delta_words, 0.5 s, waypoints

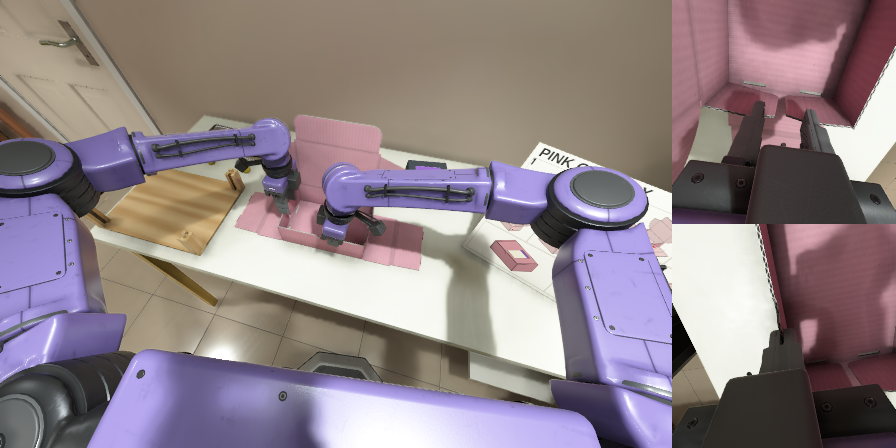R -5 548 319, -10 99 4, 26 -1 96, 2. L -134 538 432, 0 100 -1, -27 -1 -96, 40. Base. Head 7 56. Camera 619, 0 83 56, 100 0 0

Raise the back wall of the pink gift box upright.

R right 2 down 13 away 3 cw 1 tipright 1 open 22 L left 2 down 13 near 1 tipnear 1 open 2 B500500501 E499500
